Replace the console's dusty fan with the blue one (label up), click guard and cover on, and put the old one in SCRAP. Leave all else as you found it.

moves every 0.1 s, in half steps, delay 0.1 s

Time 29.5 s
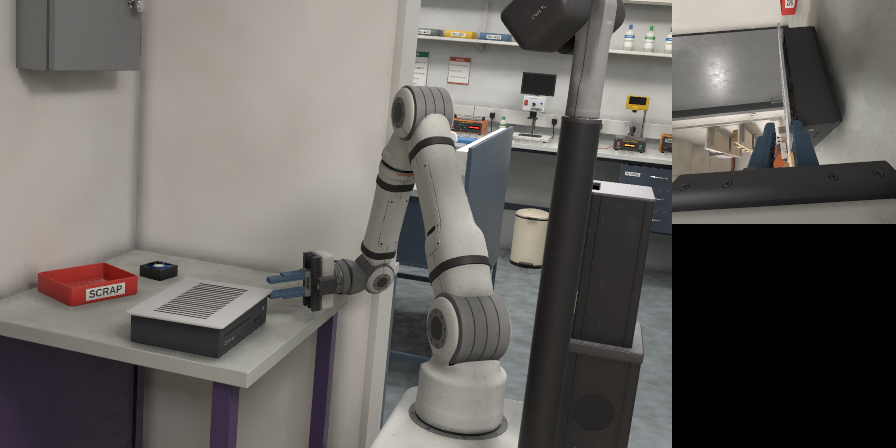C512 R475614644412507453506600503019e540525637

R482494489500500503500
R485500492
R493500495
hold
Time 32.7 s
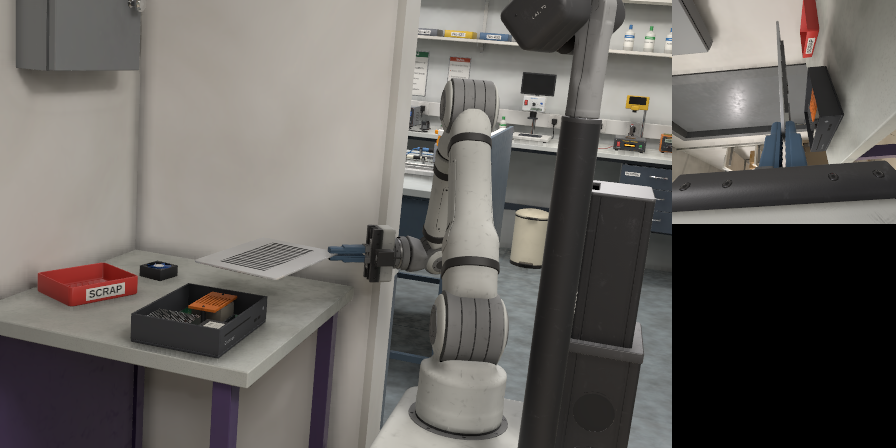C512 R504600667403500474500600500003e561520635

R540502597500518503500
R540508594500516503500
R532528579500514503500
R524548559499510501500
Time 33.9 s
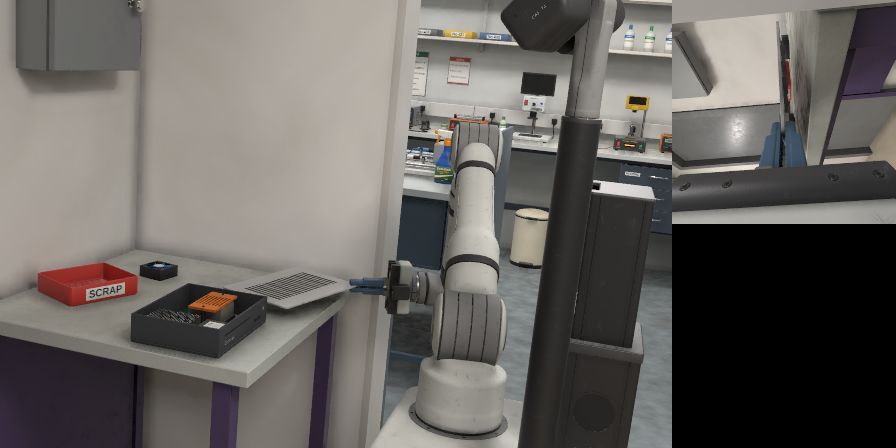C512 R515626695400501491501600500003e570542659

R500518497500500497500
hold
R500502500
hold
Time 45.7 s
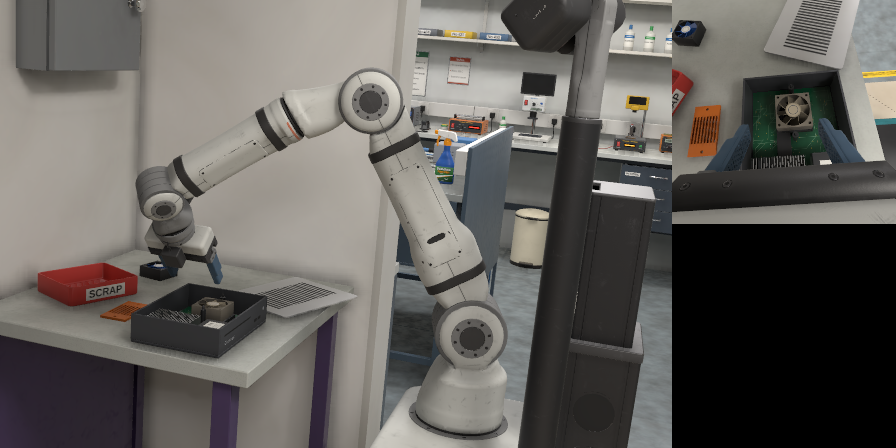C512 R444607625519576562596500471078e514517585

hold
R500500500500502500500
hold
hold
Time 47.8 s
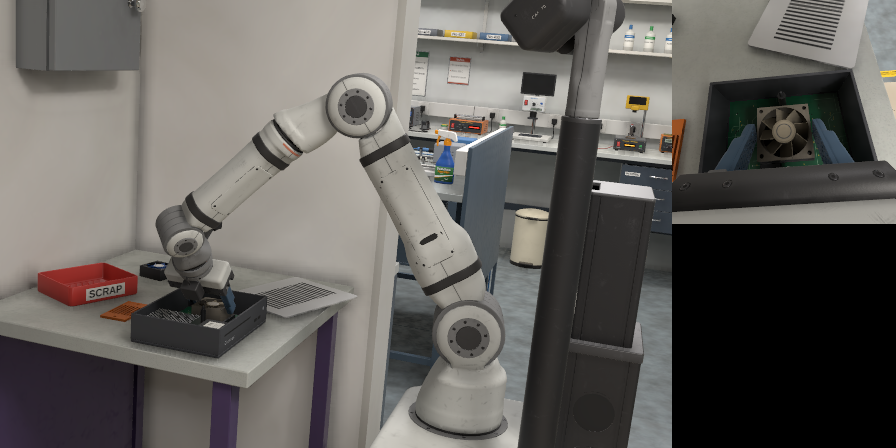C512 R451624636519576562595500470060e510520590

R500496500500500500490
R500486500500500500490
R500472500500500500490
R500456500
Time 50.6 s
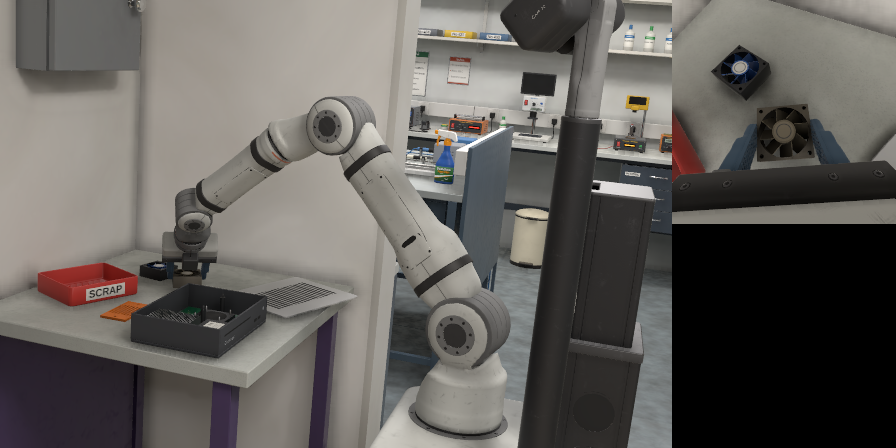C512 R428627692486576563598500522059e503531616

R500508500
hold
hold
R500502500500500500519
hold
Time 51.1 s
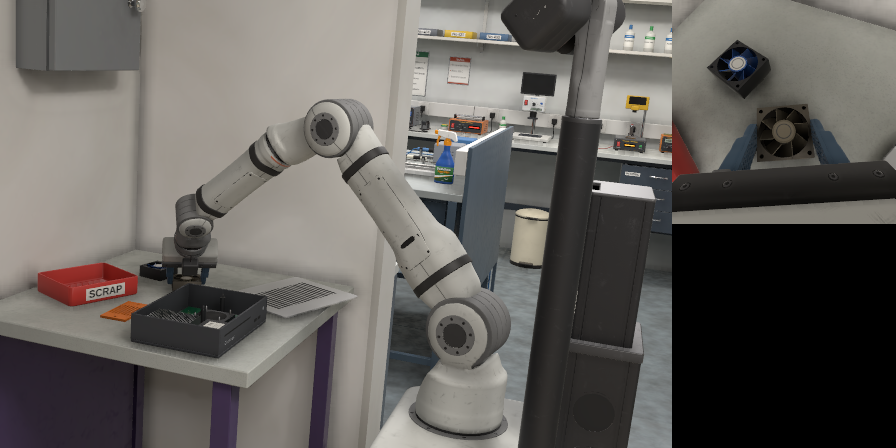C512 R427629692485576563598500522059e502532617

hold
hold
R501500499
hold
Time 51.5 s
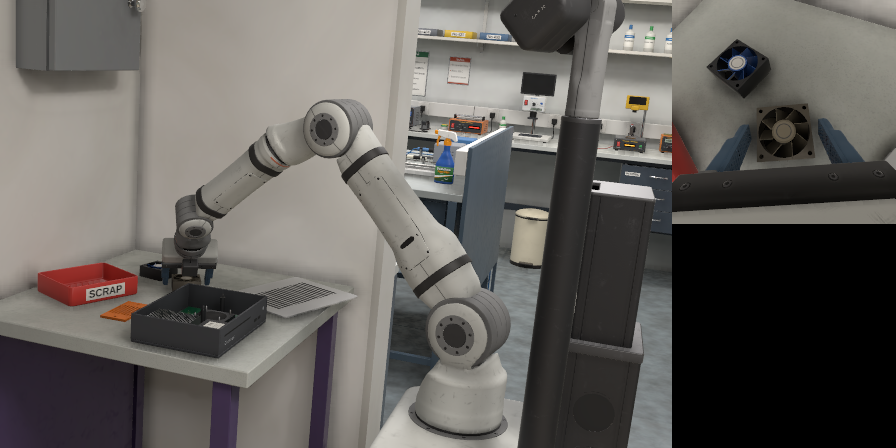C512 R427629692485576563598500522078e502532617

R502488493
R504468480
R504450475504494502500
R501442480508486503500
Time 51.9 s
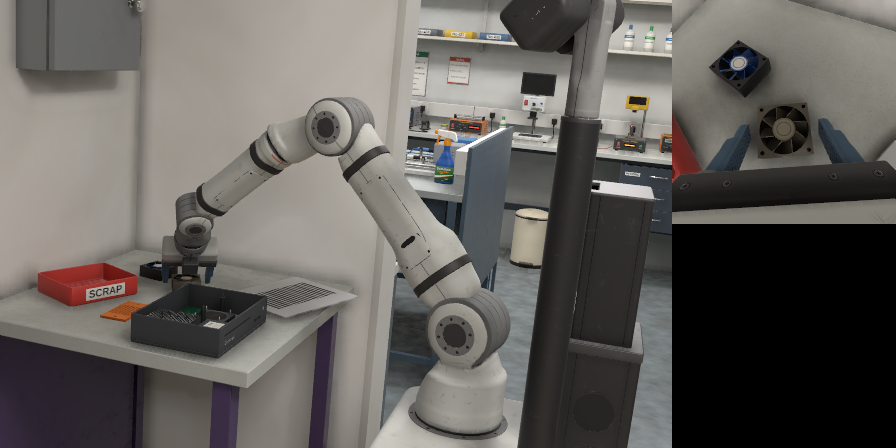C512 R428627691485576563598500522078e504530615

R494452497512478508500
R488468516514472509500
R485486528514468509500
R483492532511466509500
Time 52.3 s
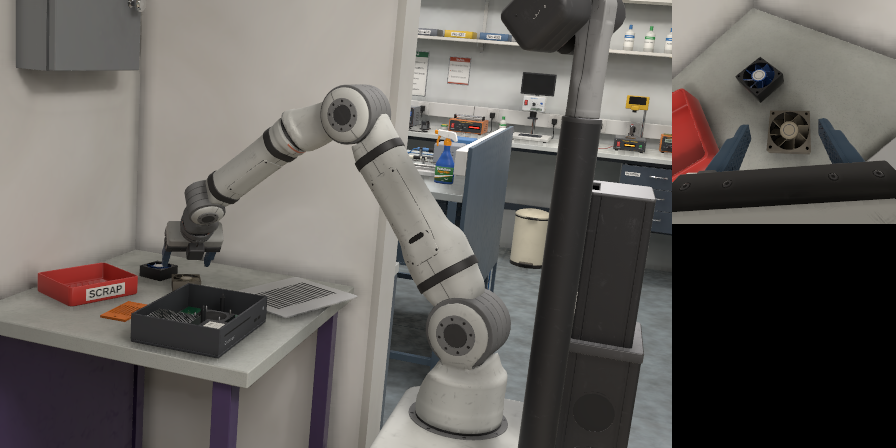C512 R427617690473570566594502535078e510525612

R483492529508464509500
R484492530505464509500
R484492530503464506500
R483492529500464503500
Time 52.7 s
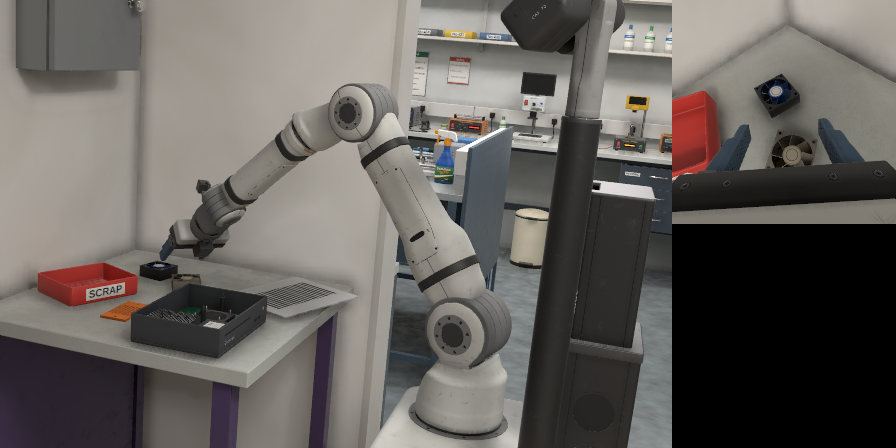C512 R423616696453564561582505557078e513525616

R485492528499462499500
R486494529499462496500
R489494529500466492500
R489494526499470487500
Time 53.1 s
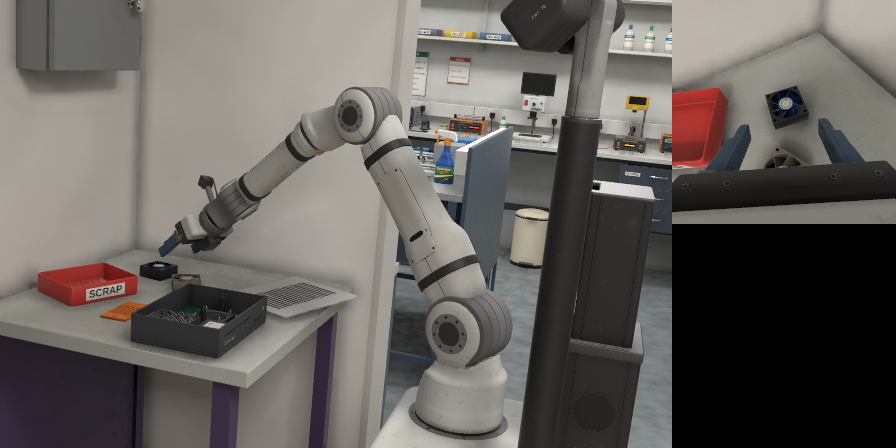C512 R420615701439564547564505576078e515527623

R492496521499476487500
R495496518499482490500
R498498510500490494500
R498498504502496496500
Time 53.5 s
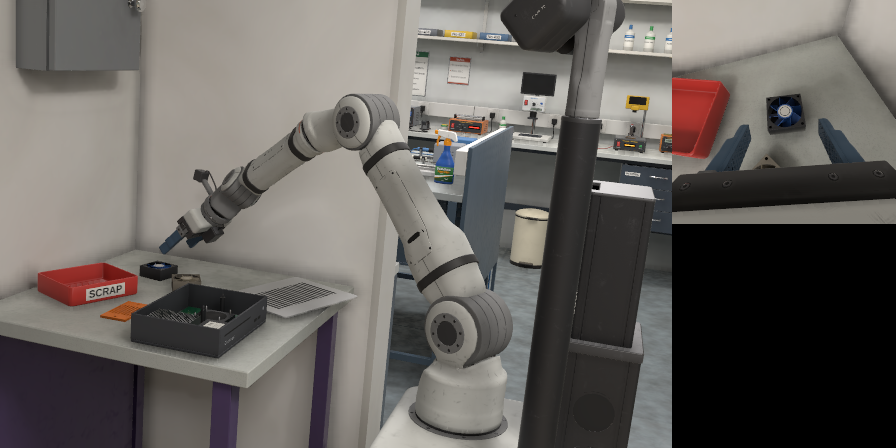C512 R418614706437569535550501586078e514530628

R500500500
hold
hold
R491514505
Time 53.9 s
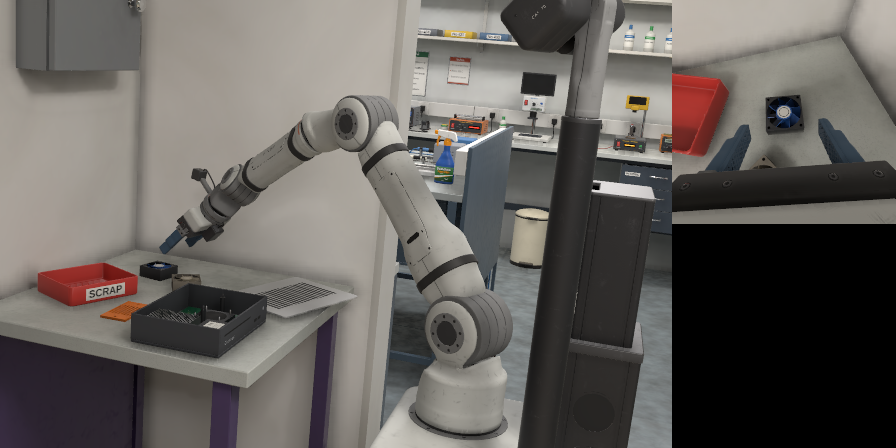C512 R418614707438570535549500587078e514530629

R480528510
R470546517
R465548518
R468544516
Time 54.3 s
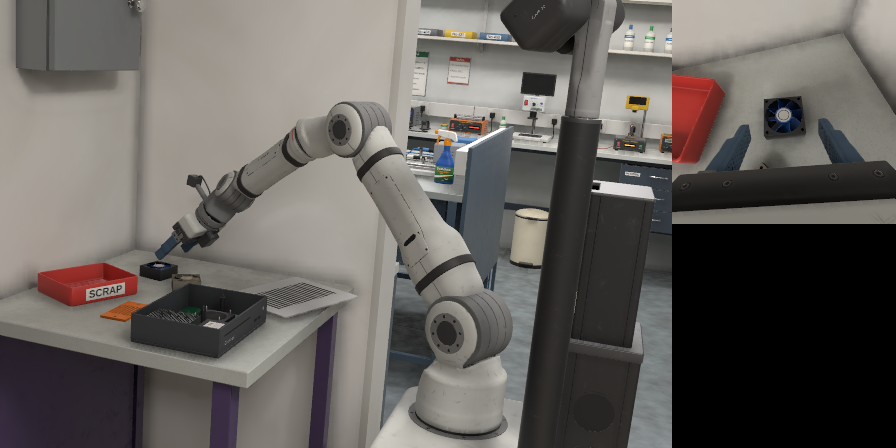C512 R415619709438570535549500587078e511534631

R472536514
R478526512
R481520509
R488510505
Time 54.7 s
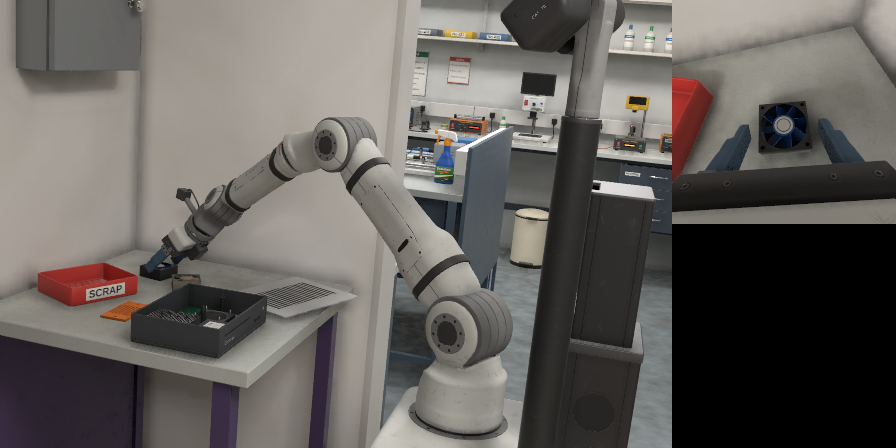C512 R409627712438570535549500587078e505542635

hold
hold
R500500500501500501460
R500500500500500500460
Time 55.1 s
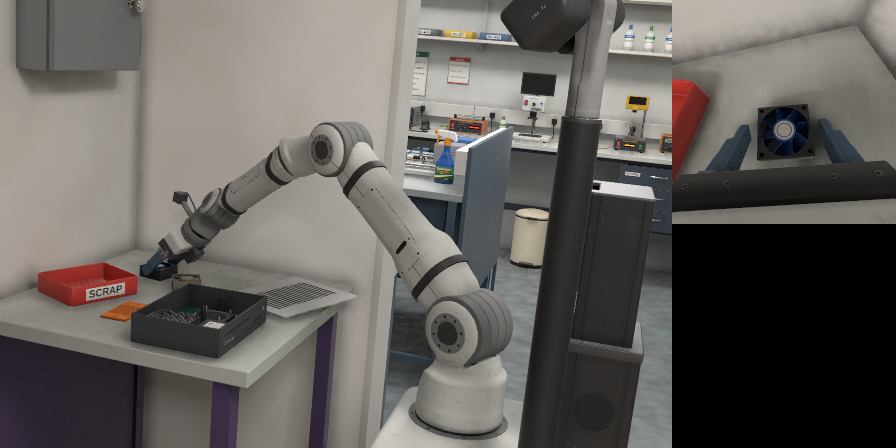C512 R408628712438570535549500587078e504543636

R500500500500500500460
R500498500500500500460
R500500500500500500460
R500500500500500500490
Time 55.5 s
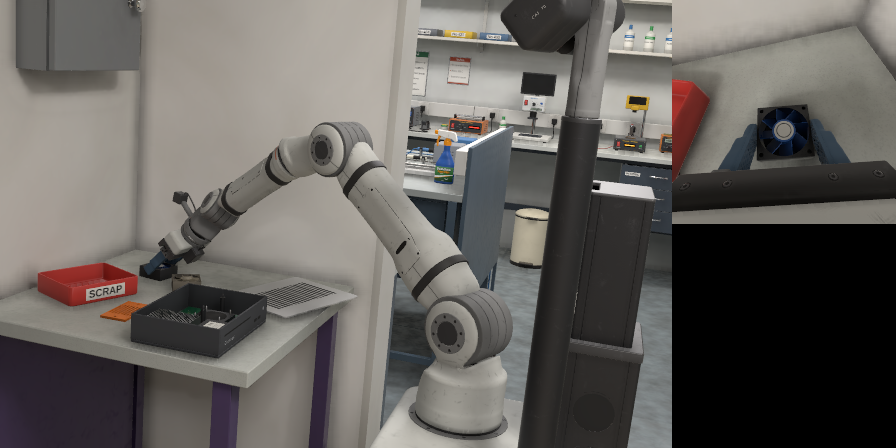C512 R407628712438570535549500587059e504543636

R500496500500500500490
R500478500500500500490
R500460500
R501452499
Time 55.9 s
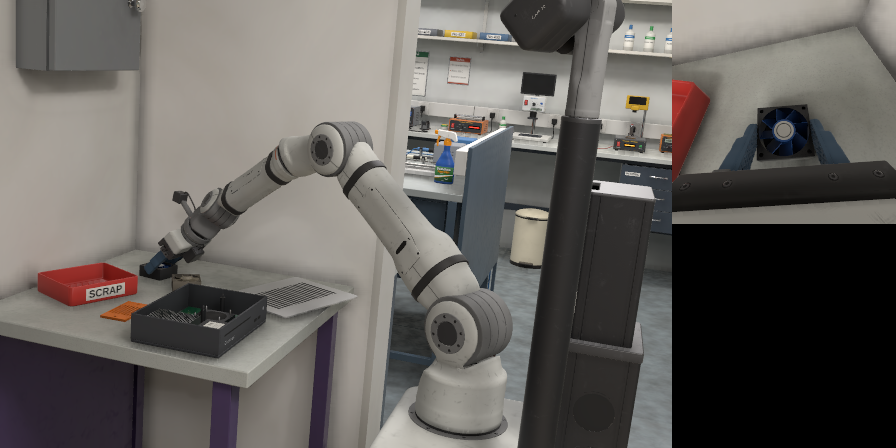C512 R407627712438570535549500587059e504543636

R503460500
R501476501
hold
hold
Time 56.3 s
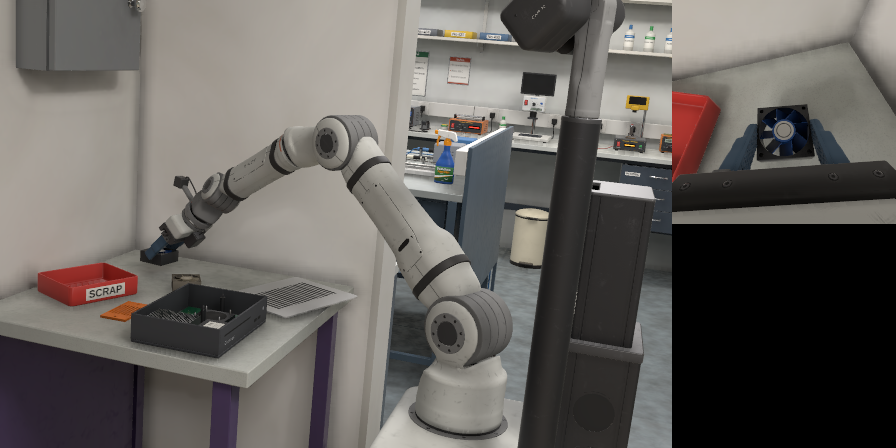C512 R408619712438570535549500587059e506540634

R506494483497508506500
R514486465495516513500
R522476447495524515500
R531476439494530517500
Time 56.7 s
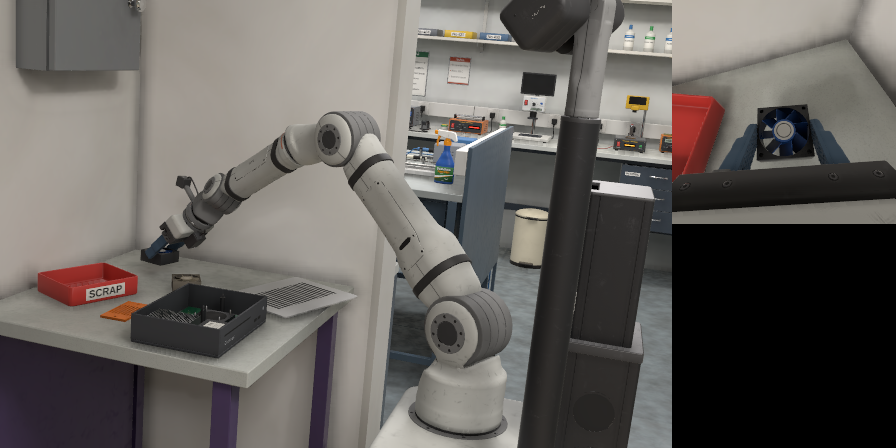C512 R409618709437568537553503585059e508537632

R534476431495534518500
R537478428496536517500
R539482427498538513500
R541486427498538510500
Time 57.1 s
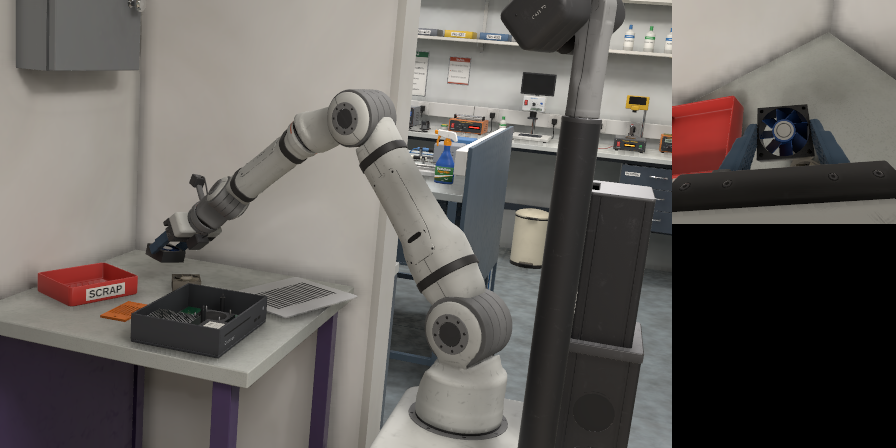C512 R415613696439562549570513570059e513526620

R543488425498540507500
R544488424498540507500
R543490423498540504500
R545492421499540501500
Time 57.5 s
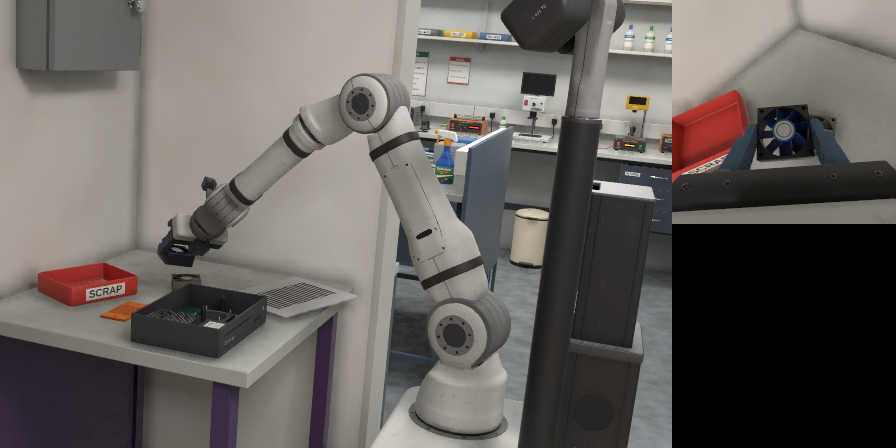C512 R424611681451559564585519548059e517519608

R545494421497540497500
R543496420496540496500
R543500420495540494500
R543502423495540491500
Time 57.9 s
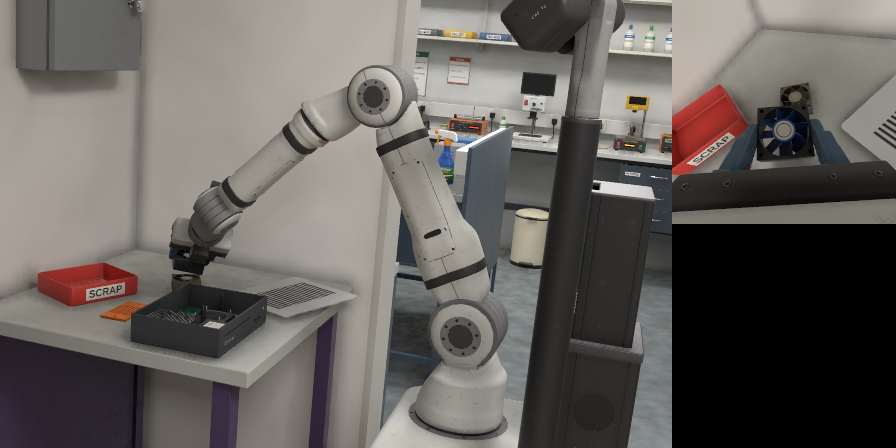C512 R434609665470560574596519523059e519516597

R542506424493540490500
R542506424491538487500
R539508427489538485500
R537512431489536485500
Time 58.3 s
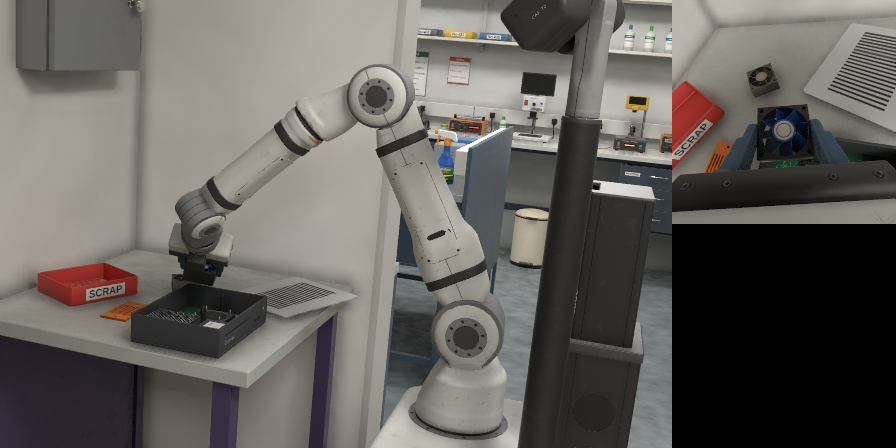C512 R443610650495565576599513495059e518515591

R532524441489530485500
R525532453489524488500
R514540474493516493500
R503540489
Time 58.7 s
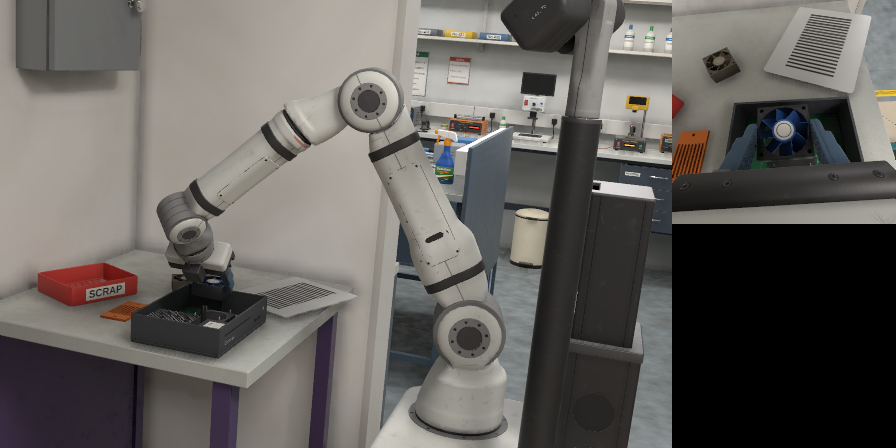C512 R450614637518569570596502474059e513518588

R500526497
hold
hold
R500500500
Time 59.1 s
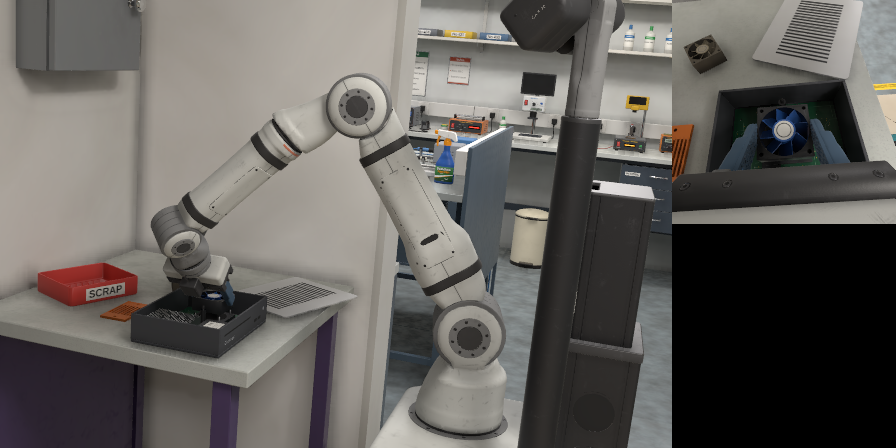C512 R451619636521570569596500471059e510520588

R499504501
R501508501
R501512501
R500512500
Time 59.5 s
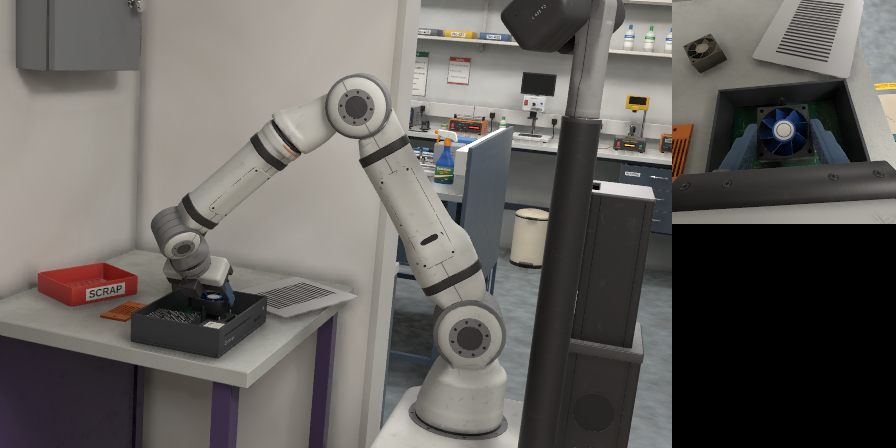C512 R451620636521570569596500471059e509520588

R500510500
R500510500
R500510500
R500510500
